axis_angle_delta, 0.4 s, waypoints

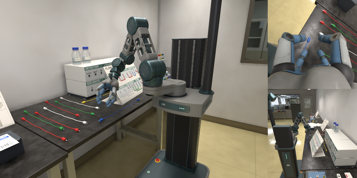R 360 -308 900, 68 9 -73, -12 -96 -24, 60, tips 0 -40 158, 39 0 157, 0 39 158, -39 0 157. Base. Camera 1008 367 1250, -78 -55 -29, -57 82 -2

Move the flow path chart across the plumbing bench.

position: -7.1 -0.7 12.6; rotation: 0.11 0.12 -0.99 2.8; gripper: 6.1; thumb: 0.0 0.0 0.0; index: 0.1 0.0 0.0; middle: 0.0 0.1 0.0; ring: -0.1 0.0 0.0
base: 0.0 0.0 0.0
